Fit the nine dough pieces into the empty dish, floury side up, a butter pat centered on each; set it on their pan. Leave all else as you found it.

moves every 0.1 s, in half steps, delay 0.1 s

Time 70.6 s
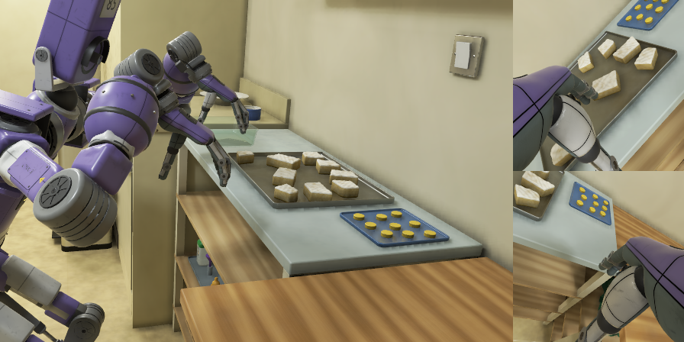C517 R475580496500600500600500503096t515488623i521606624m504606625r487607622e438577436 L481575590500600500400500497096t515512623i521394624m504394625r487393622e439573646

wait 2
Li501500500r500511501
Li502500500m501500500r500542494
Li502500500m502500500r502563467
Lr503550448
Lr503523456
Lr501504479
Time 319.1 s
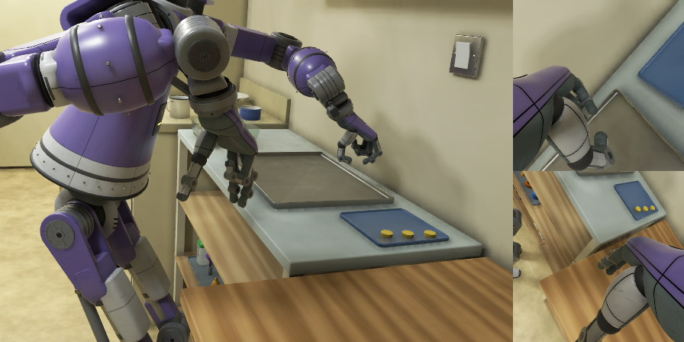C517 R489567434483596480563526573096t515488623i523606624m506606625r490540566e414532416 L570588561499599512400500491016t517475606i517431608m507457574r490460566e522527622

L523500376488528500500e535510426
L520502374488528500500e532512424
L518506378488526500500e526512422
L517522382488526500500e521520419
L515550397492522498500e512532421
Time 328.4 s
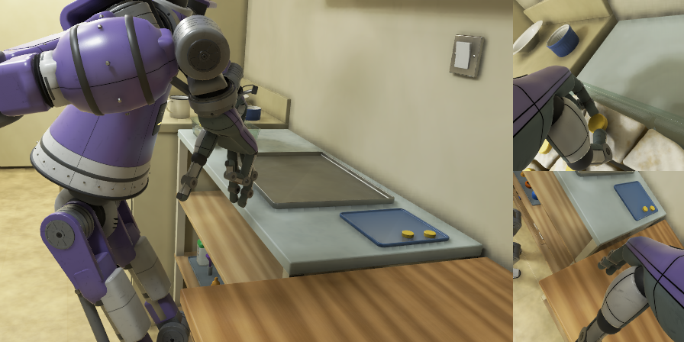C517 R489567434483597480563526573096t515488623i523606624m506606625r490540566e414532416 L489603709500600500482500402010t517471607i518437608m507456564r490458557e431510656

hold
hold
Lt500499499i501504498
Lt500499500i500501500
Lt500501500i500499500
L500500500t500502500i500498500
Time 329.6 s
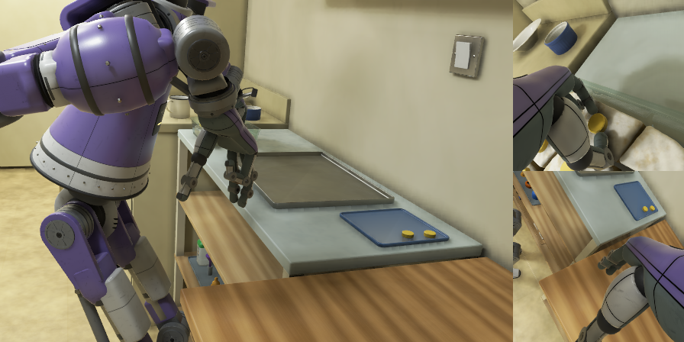C517 R489567434483597480563526573096t515488623i523606624m506606625r490540566e414532416 L489604709500600500482500402017t516476607i518432607m507456564r490458557e432510656

hold
L500496500
L500486500
L500462500i499499500m500501505r500501504
L505440491500502500500t501499500m500501507r500501505
L522432464500508500500m500501507r500502506
L543438432498516499500m500500505r500501505
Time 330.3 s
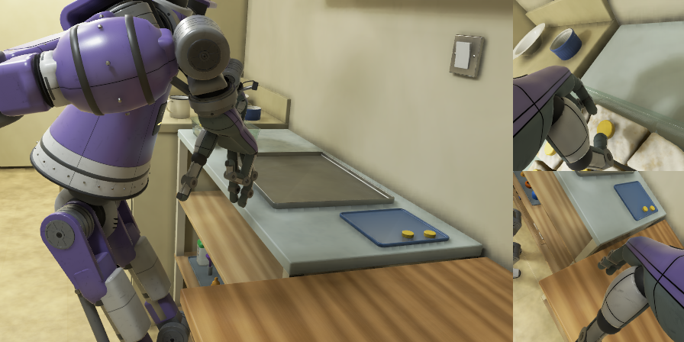C517 R489567434483596480563526573096t515488623i523606624m506606625r490540566e414532416 L489596708500600500482500402017t516476607i517432607m507457568r490459560e429506654

L559468410500522500500
L567492396499526502500m500500502r500500502e513506505
L571500389497526501500e522514511
L572500387498526499500e529516513
L572502387500526500500
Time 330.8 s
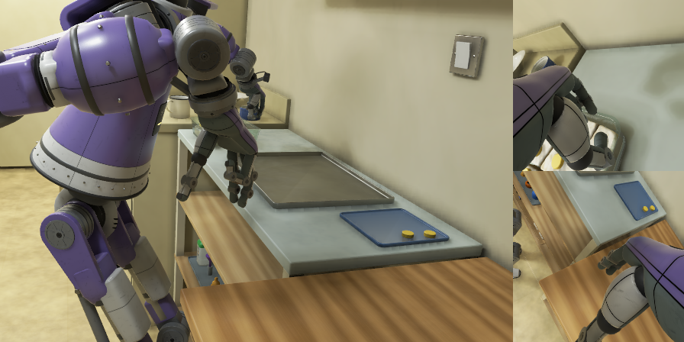C517 R489567434483596480563526573096t515488623i523606624m506606625r490540566e414532416 L507588681500600500460500408016t517475607i517431607m507457574r490460566e430505655

L571502386500528500500
L569500390498526499500
L568500387498528499500
L565500388499526502500
L566500386499526502500
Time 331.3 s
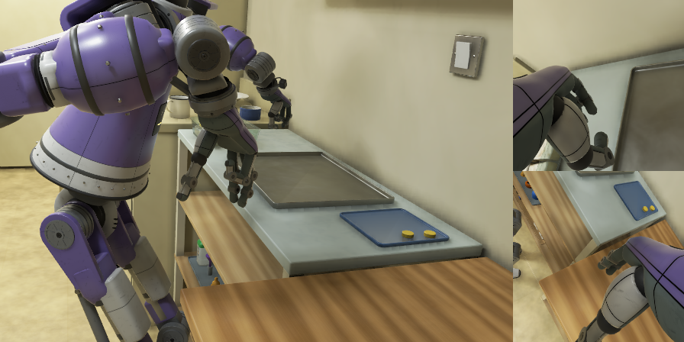C517 R489567434483596480563526573096t515488623i523606624m506606625r490540566e414532416 L525588650500600500439500421016t517475607i517431607m507457574r490460566e449511659

L566502386500528500500
L564502387500528500500
L562500385498526499500
L561500383498526499500
L560500384500526500500e608528467
